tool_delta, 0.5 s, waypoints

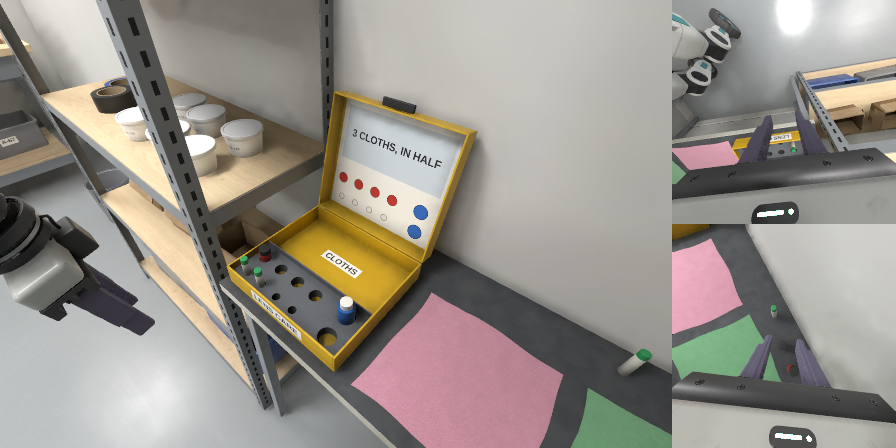R 538 406 164, -10 91 41, 97 0 23, 44. L -279 386 256, 18 97 19, -74 0 67, 43. Base. Head 3 41. Camera 551, 0 66 75, 100 0 0

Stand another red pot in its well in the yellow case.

R479499548500504500500 L500500500 B500500500 E500500
